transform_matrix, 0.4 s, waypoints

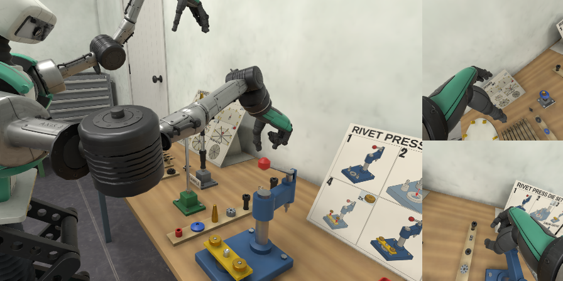R 653 -225 218, 4 27 -96, 99 -16 0, 19, tips 15 24 124, 16 71 125, 6 43 74, -10 40 66, -22 39 59. L 599 157 534, 0 0 -100, -100 0 0, 96, tips 15 12 123, 21 -106 124, 4 -106 125, -13 -107 122, -28 -104 102. Base. Camera 211 -779 468, 42 85 -32, 90 -45 -1
right matrix: 0.157 0.987 0.040 0.653 0.948 -0.162 0.273 -0.225 0.276 -0.005 -0.961 0.218; gripper: 0.019; thumb: 0.015 0.024 0.124; index: 0.016 0.071 0.125; middle: 0.006 0.043 0.074; ring: -0.010 0.040 0.066; little: -0.022 0.039 0.059
left matrix: 0.000 -1.000 0.000 0.599 -1.000 0.000 0.000 0.157 0.000 0.000 -1.000 0.534; gripper: 0.096; thumb: 0.015 0.012 0.123; index: 0.021 -0.106 0.124; middle: 0.004 -0.106 0.125; ring: -0.013 -0.107 0.122; little: -0.028 -0.104 0.102
base: 0.000 0.000 0.000

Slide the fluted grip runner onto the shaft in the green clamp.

right matrix: 0.211 0.974 0.077 0.729 0.907 -0.225 0.357 -0.188 0.365 -0.005 -0.931 0.105; gripper: 0.020; thumb: 0.015 0.023 0.124; index: 0.015 0.072 0.125; middle: 0.006 0.044 0.074; ring: -0.010 0.040 0.067; little: -0.021 0.039 0.059
left matrix: 0.000 -1.000 0.000 0.599 -1.000 0.000 -0.001 0.157 0.001 0.000 -1.000 0.534
